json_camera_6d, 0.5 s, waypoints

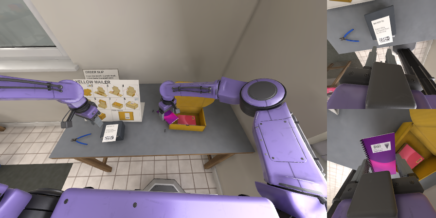R 23 32 689, 0 61 79, 76 -51 40, 78. L -336 70 548, 0 62 79, 94 26 -20, 29. Base. Camera 694, 0 -62 -79
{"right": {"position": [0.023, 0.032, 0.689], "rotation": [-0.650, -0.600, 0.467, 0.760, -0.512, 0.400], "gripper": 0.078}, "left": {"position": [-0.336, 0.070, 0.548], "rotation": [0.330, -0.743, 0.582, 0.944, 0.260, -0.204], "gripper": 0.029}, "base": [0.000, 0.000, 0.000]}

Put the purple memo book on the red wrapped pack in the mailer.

{"right": {"position": [0.100, 0.027, 0.687], "rotation": [-0.946, -0.256, 0.198, 0.323, -0.745, 0.584], "gripper": 0.072}, "left": {"position": [-0.336, 0.070, 0.548], "rotation": [0.330, -0.743, 0.582, 0.944, 0.260, -0.203], "gripper": 0.029}, "base": [0.000, 0.000, 0.000]}
